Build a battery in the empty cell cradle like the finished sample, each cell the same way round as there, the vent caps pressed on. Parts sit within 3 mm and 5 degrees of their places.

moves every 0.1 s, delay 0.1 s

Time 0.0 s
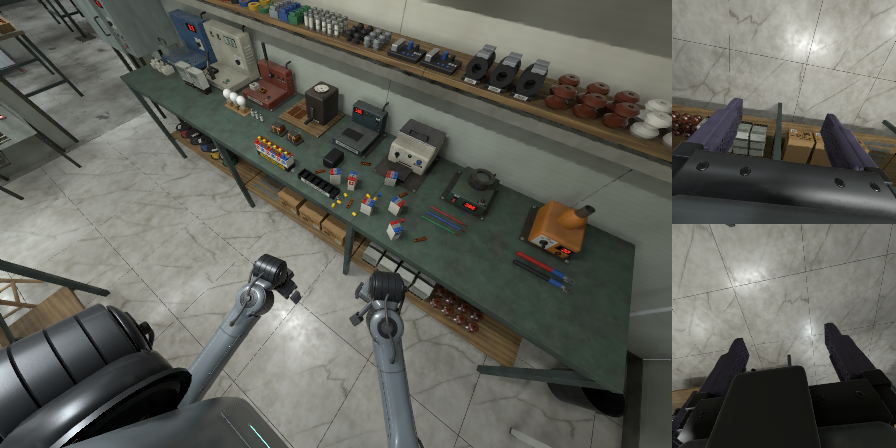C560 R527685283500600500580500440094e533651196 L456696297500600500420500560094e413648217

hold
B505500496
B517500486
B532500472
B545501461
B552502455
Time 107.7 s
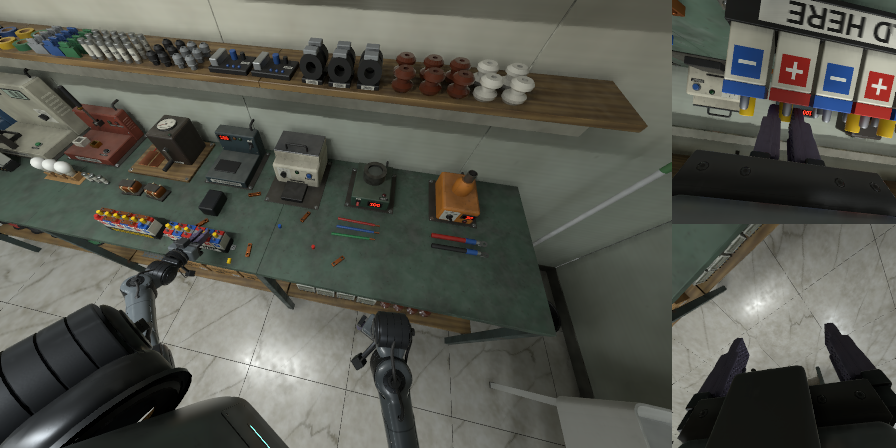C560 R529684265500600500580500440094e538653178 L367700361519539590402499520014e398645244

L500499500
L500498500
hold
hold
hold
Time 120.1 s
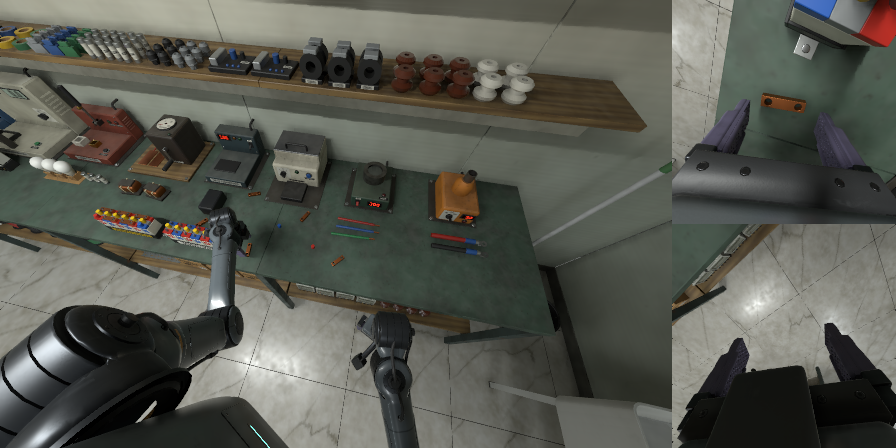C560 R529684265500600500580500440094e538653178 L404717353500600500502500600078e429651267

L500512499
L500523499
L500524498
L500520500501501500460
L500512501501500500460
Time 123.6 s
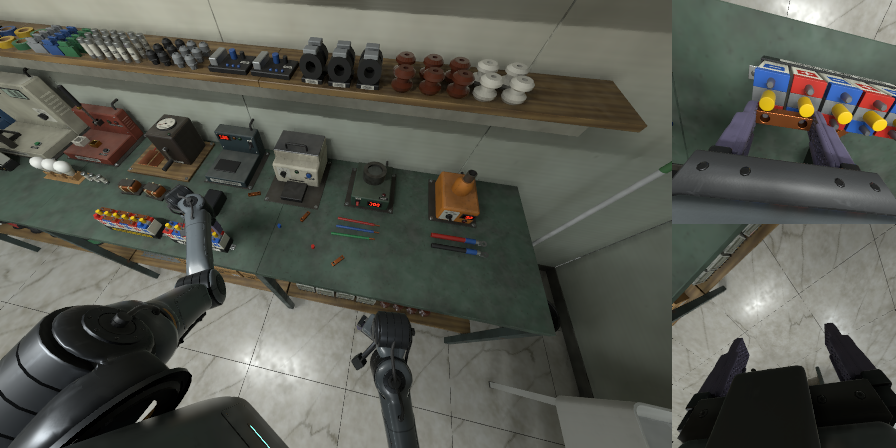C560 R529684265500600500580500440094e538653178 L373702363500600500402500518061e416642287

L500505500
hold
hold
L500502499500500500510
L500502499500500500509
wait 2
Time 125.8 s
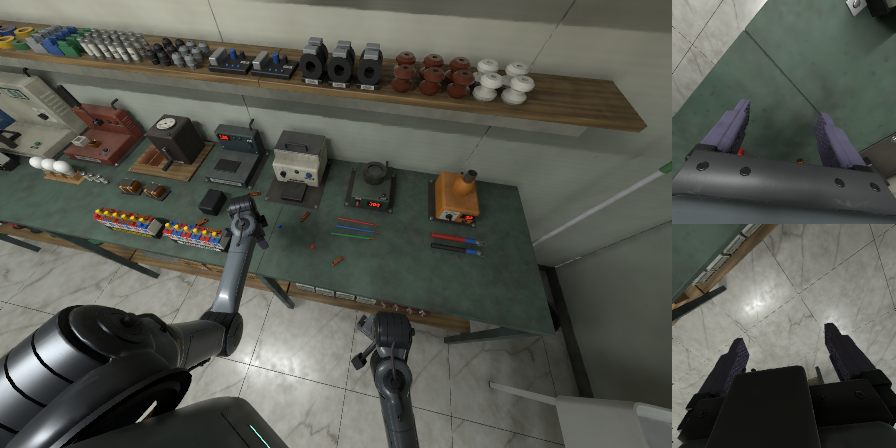C560 R529684265500600500580500440094e538653178 L429701354499600500462500592078e429652264

L553509490500527499500
L553509490500527499500
L552509491500527500500
L553508491500527500500
L553508490500527499500
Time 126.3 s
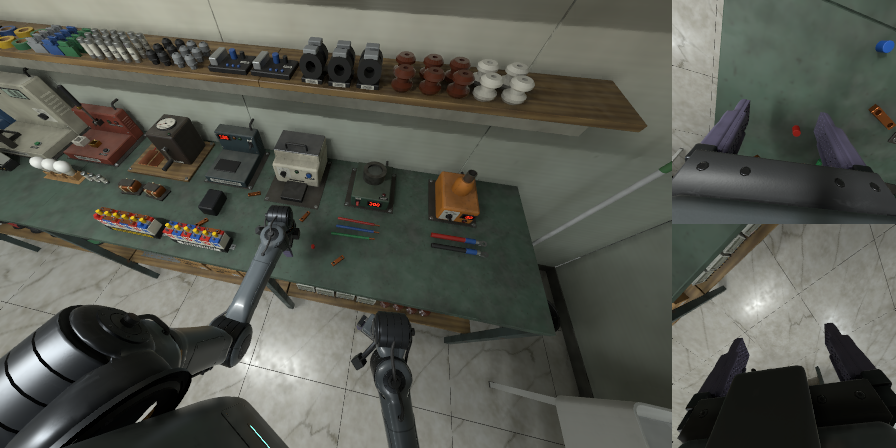C560 R529684265500600500580500440094e538653178 L455706349500600500508500600078e435653261

L553509490500526499500
L553509490500526500500
L552509491500527500500
L550510491500526499500
L542513492500521499500
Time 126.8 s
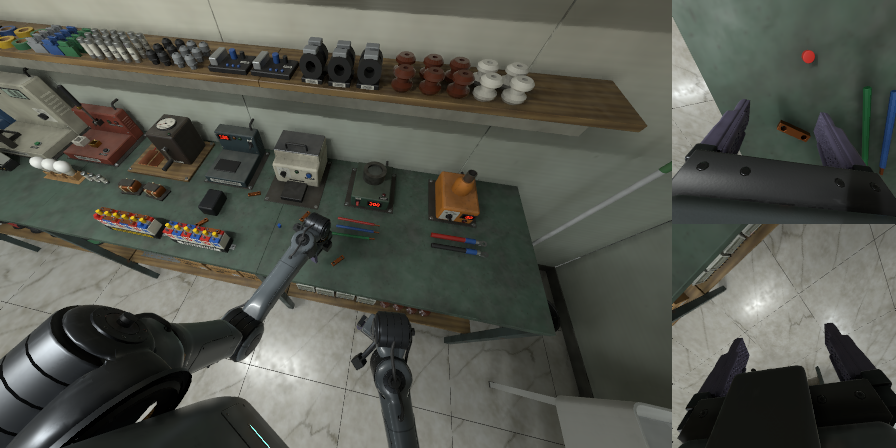C560 R529684265500600500580500440094e538653178 L487711343499600500561500580078e442652265

L530516494500515499500
L517513497500509499500
hold
L500501500
L499500500500500500500
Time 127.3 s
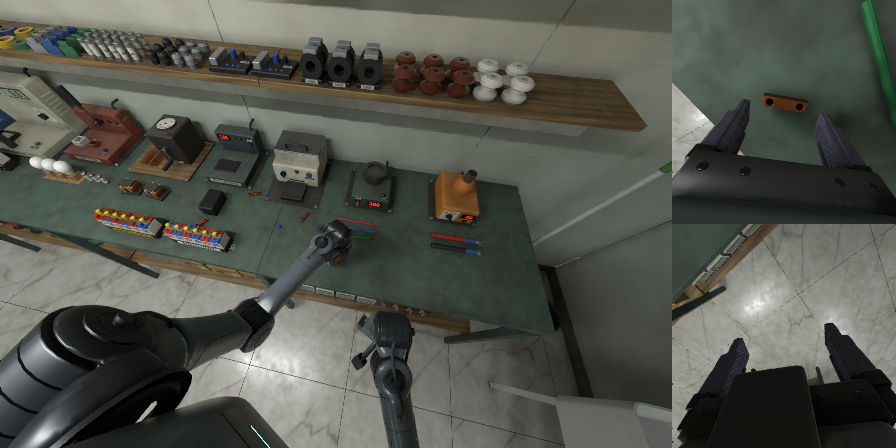C560 R529684265500600500580500440094e538653178 L502717340500600500579500562078e447650269

hold
L500506500
L501517501e506499501
L501523501
L501522500
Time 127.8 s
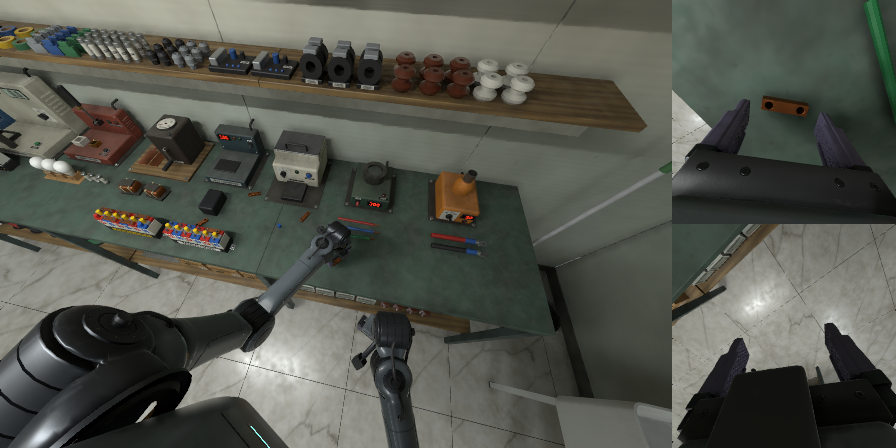C560 R529684265500600500580500440094e538653178 L502721341500600500579500562078e448650269

L500515500500500500460
L500507500500500500460
L500502500500500500460
L500500500500500500460
L499500500500500500460
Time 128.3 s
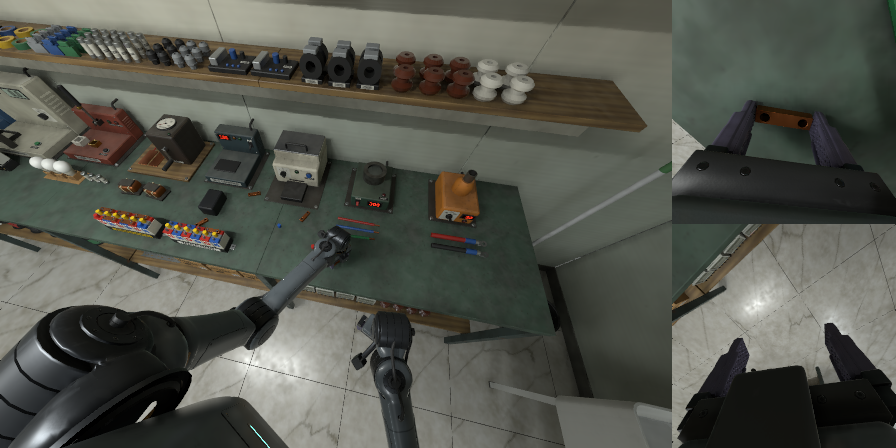C560 R529684265500600500580500440094e538653178 L502728341500600500579500562062e450649271

L500500500500500500490
L499493500500499500490
L496481501500498500490
L484474502500493500500
L467475504500485500500
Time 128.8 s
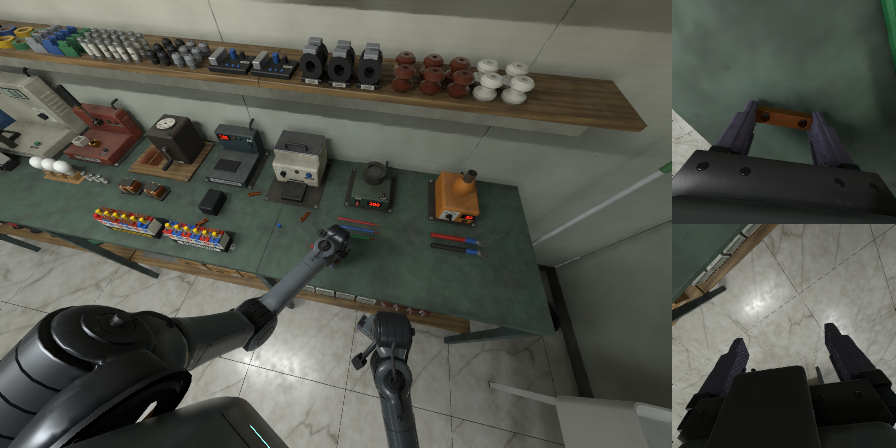C560 R530684265500600500580500440094e538653178 L501724341500600500578500563061e449650269

L454481505500479500500
L449485506500476501500
L447487507500475501500
L446488507500476500500
L446488507499476500500
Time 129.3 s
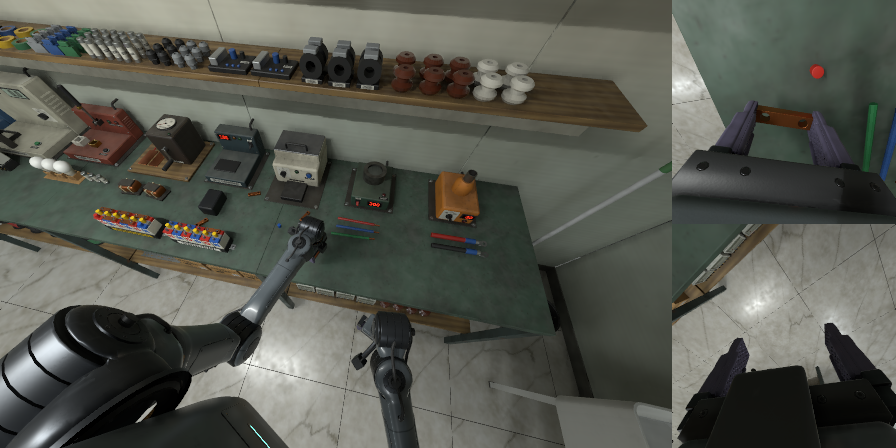C560 R529684265500600500580500440094e538653178 L477713343500600500548500588061e439652261

L447488507499475501500
L448488507500475501500
L447488507500475500500
L446488507500475500500
L447488507500476501500
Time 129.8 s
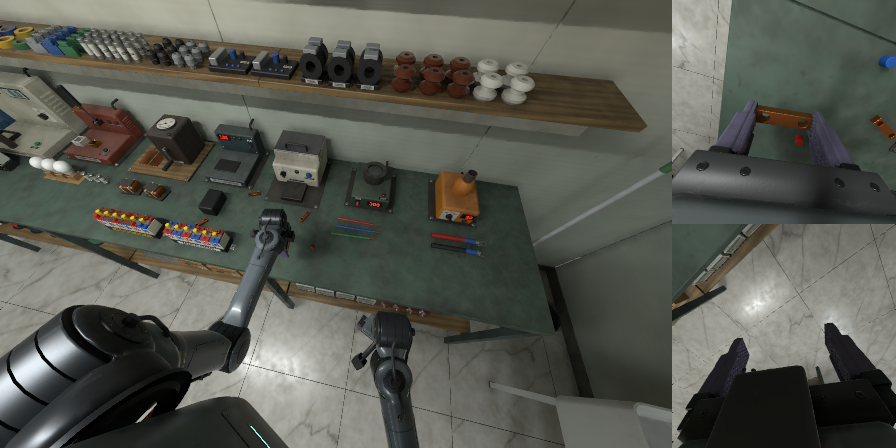C560 R529684265500600500580500440094e538653178 L447707347501600500502500600061e434653258

L447487507500476501500
L447488507500475501500
L447488507500475500500
L447487507500476500500e483496514
L447487506500476501500
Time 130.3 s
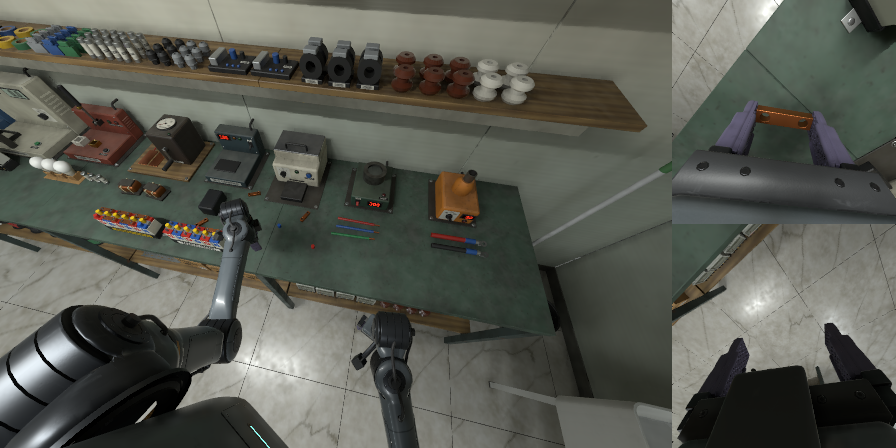C560 R529684265500600500580500440094e538653178 L418700350501600500456500590061e428652262

L446488507500475501500
L446489506499475500500
L446489507500475500500
L446491507500475501500
L446493506500475501500
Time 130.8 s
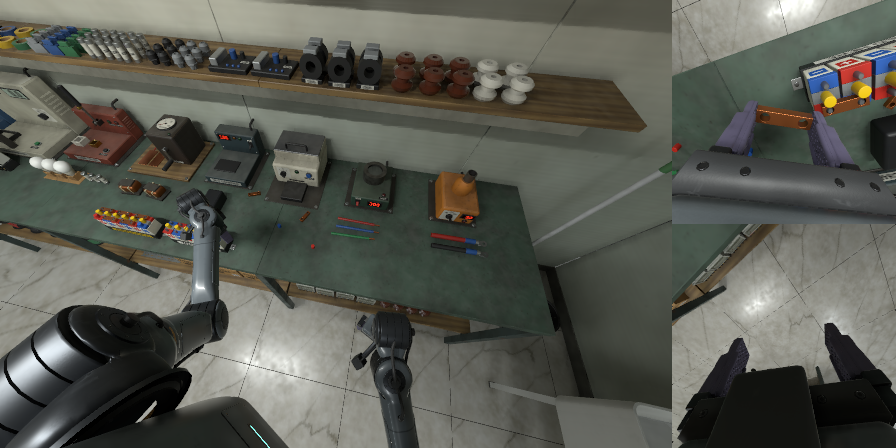C560 R529684265500600500580500440094e538653178 L388694354501600500419500559061e418649271

L448497507500477501500
L453503506500479500500
L466511504500484500500
L483519502500492501500
L495518501500497501500
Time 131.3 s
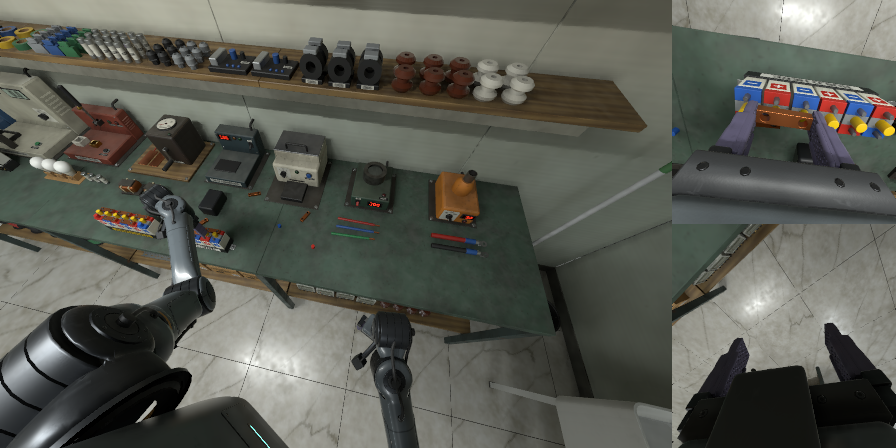C560 R529684265500600500580500440094e538653178 L362694357501600500402501522061e410643283

L500510500
hold
hold
hold
L501502500
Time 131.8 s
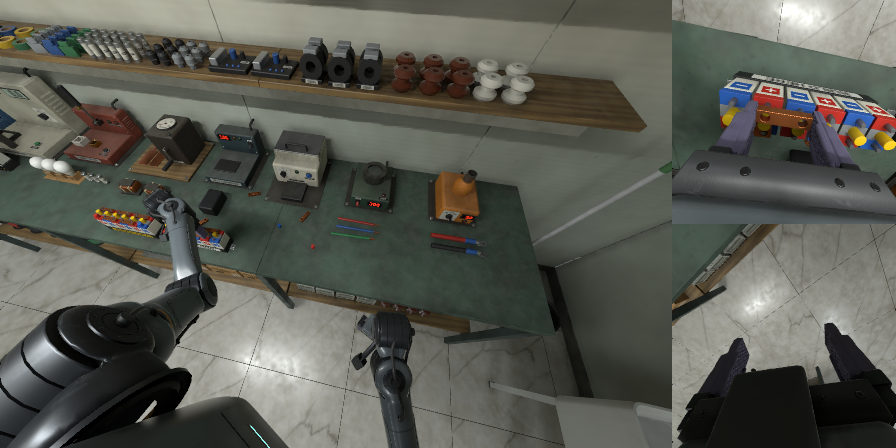C560 R529684265500600500580500440094e538653178 L361699357500600500402500519061e411642285

L501505500
L500506500
L500507500
L500508500
L500509500
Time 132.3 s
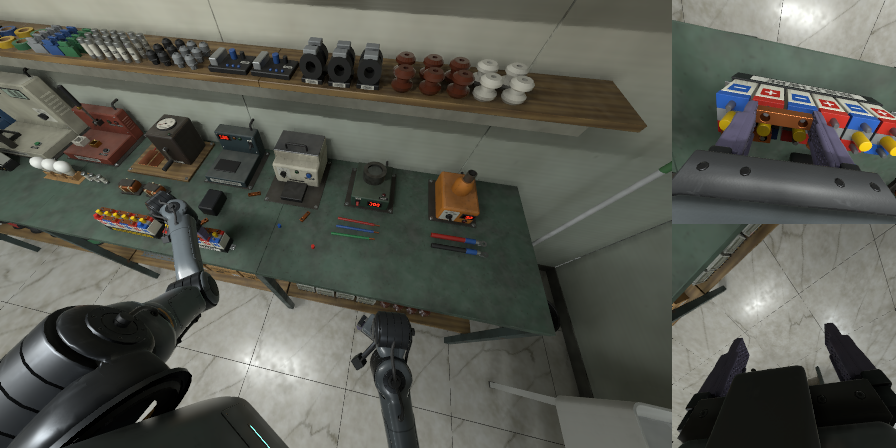C560 R529684265500600500580500440094e538653178 L361702357500600500402500519061e412642285

L500506500
hold
hold
L501501500500500500510
L501501500500500500509
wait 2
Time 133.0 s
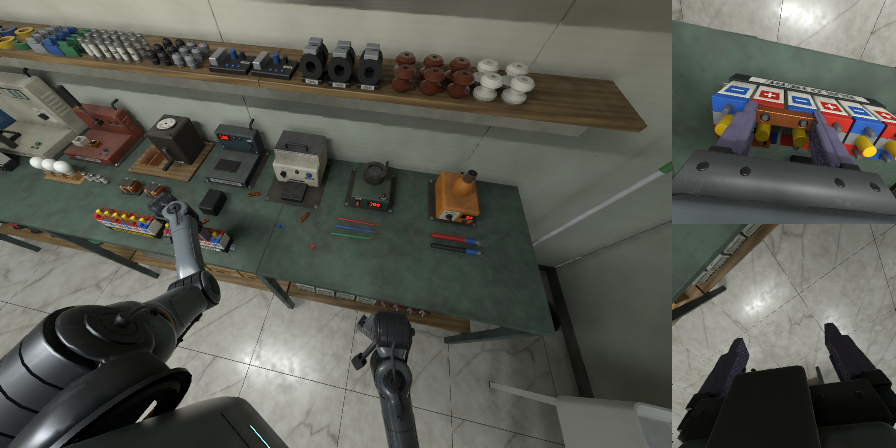C560 R529684265500600500580500440094e538653178 L361704357500600500402500519064e412642286

hold
hold
L500493500
L499480500
L506472503500505500500
L520473508500512500500
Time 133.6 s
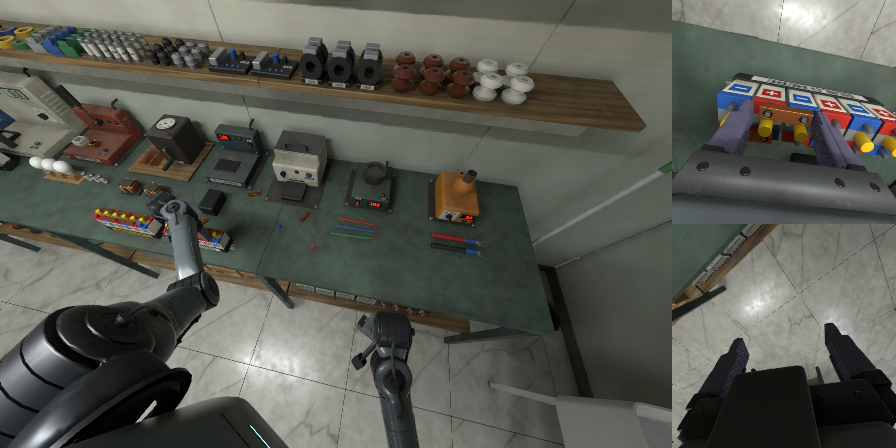C560 R530684265500600500580500440094e538653178 L361700357500600500402500519070e411643285

L536481513500519500500
L546492517500525500500
L550498519500528499500
L551500520500528499500
L551501520500528500500
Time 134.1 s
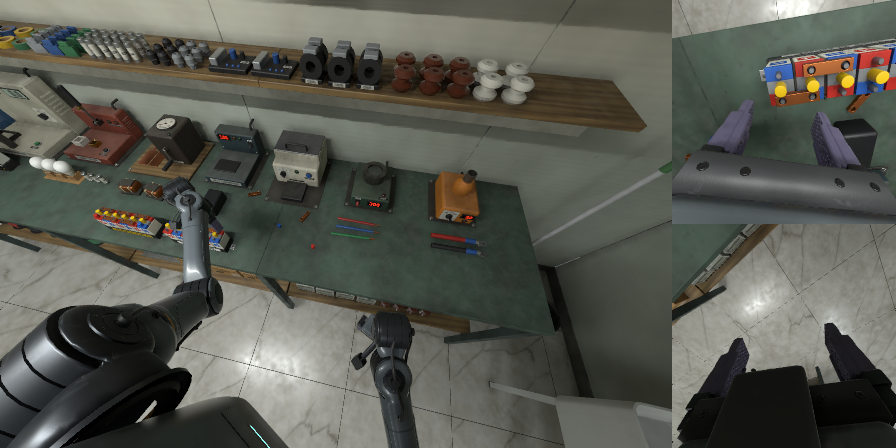C560 R529684265500600500580500440094e538653178 L378692363500600500413500550070e416644283

L551501519500528500500
L551500519500528499500
L551501520500528499500
L552501520500529500500
L552500519501529500500
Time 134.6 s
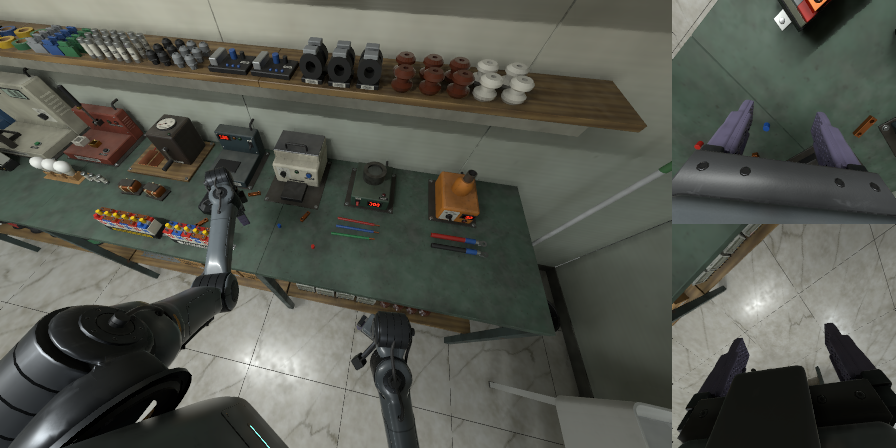C560 R529684265500600500580500440094e538653178 L409692376500600499457500590070e425644288

L551500519501528499500
L551501520500528499500
L551500520500528500500
L551500520500528500500
L551501519500528499500
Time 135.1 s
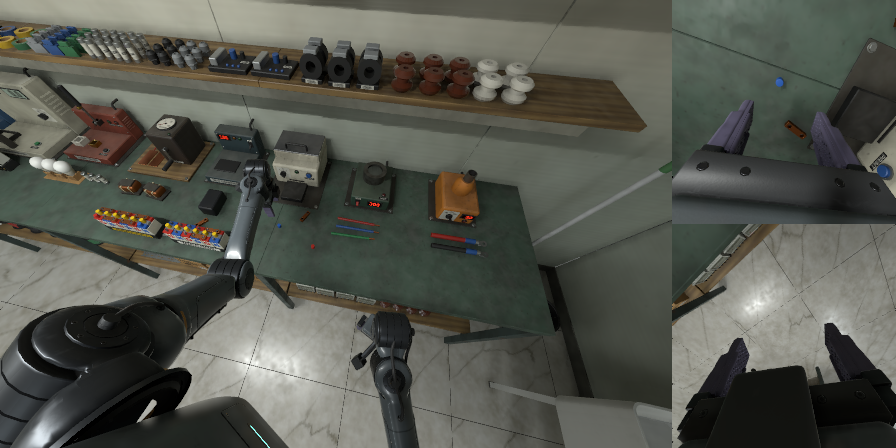C560 R529684265500600500580500440094e538653178 L437693387499600500511500599070e435639296

L549502519501527499500
L542505516501523499500
L530511511500517500500e515484516
L517511507500510500500
L508506502
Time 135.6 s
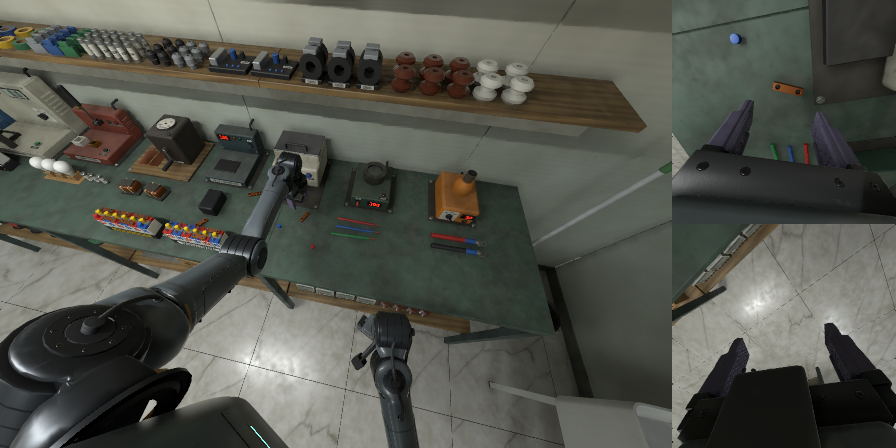C560 R529684265500600500580500440094e538653178 L461695396499600500554501584070e444629308

hold
hold
hold
R500502500 L500502500
R500508500e500508500 L499508500e499508500
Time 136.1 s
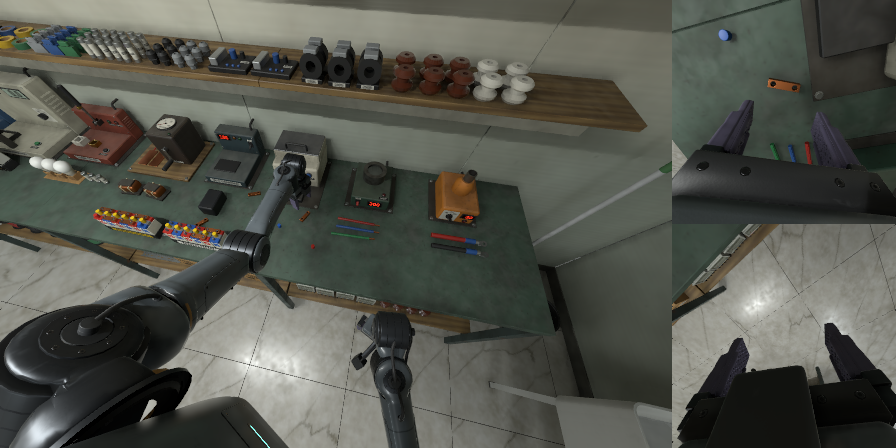C560 R529684265500600500580500440094e538653178 L463697396500600500556500583070e445628309

R500516500e500517500 L499516500e499517500
R500523500e500521500 L500523500e500521500
R500526500e499521498 L500526500e500519501
R500523500e499520499 L500522500e500519501
R500519500e500520500 L500519500e500520500
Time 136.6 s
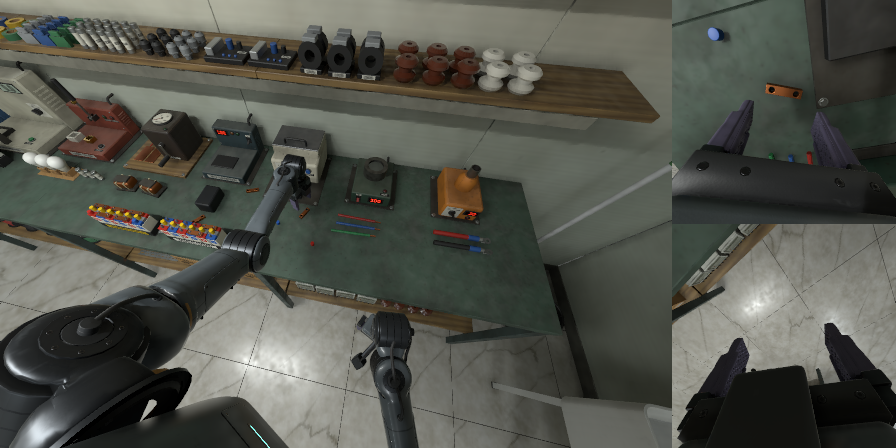C559 R530686263500600500580500439094e537654176 L464699395500600500557500582070e445628308

R500519500e501520500 L500520500e500520500
R500519500e500520500 L500519500e500520500
R500514500e501520502 L500514500e500521499
R500506500e501513502 Le500514499
hold
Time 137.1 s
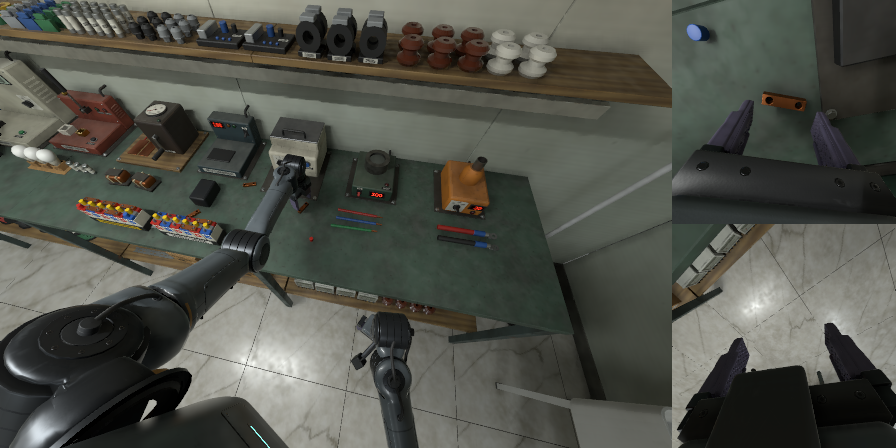C560 R531688261500600500580500440094e540657174 L465700393500600500557500582070e447632305

hold
hold
hold
L500508500
L499516500
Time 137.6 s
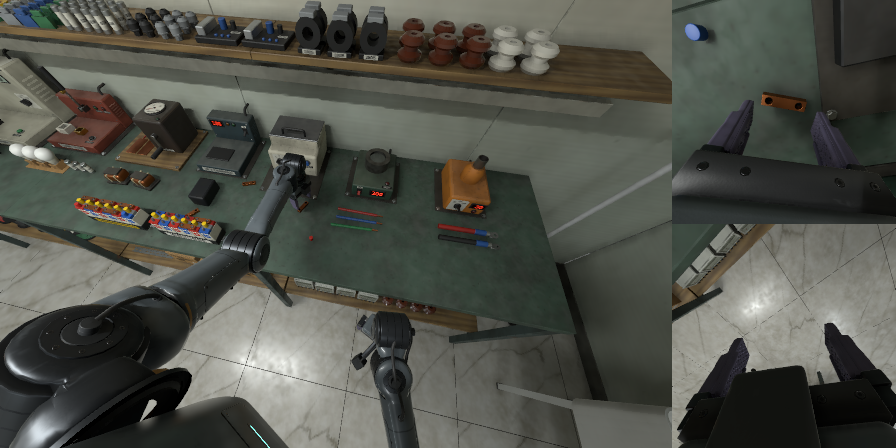C559 R529681260500600500580500440094e537650173 L463694392500600500557500582070e444625304

L499518500
L500517500
L500516500
L500514500500500499460
L500507501500500499460
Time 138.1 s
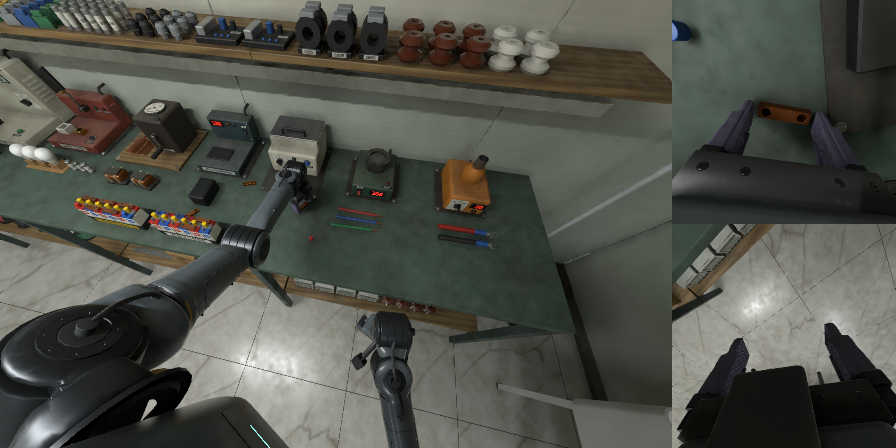C559 R529681260500600500580500440094e537650173 L462703391500600500557500582070e444623306

L499502501500500500460
hold
L500500499500500500460
L500500499500500500490
L500498500500500500490
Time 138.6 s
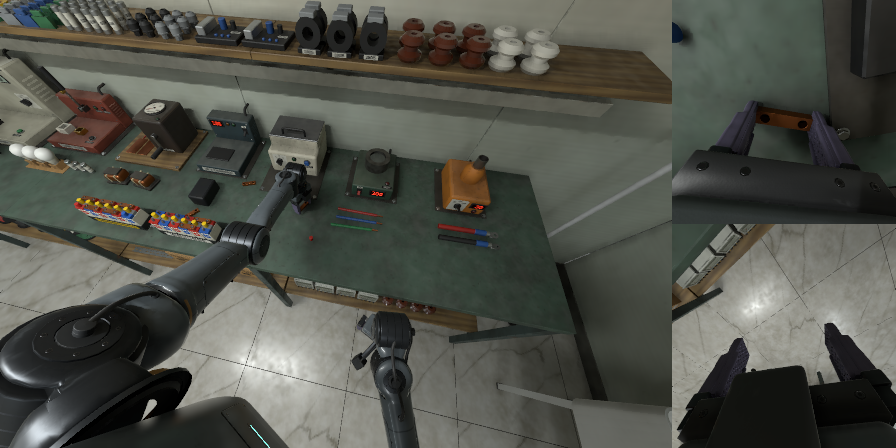C559 R529681260500600500580500440094e537650173 L462705392500600500557500582061e444621307

L498488500500499500490
L494477498500497500500
L479474494500489500500
L463476491500481500500
L452481488500477500500
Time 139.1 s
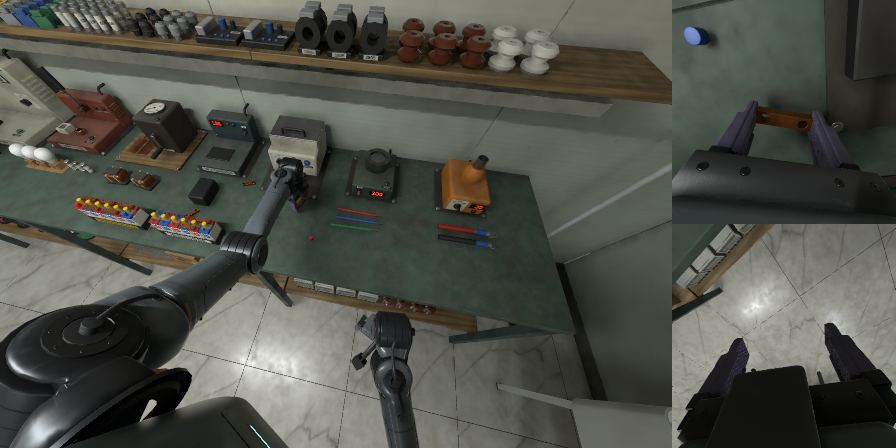C559 R529681260500600500580500440094e537650173 L458696390501600500550500587061e442627302

L450485487499475500500
L449486487499474500500
L449486488499474501500
L449486488499473501500
L449486488500474500500
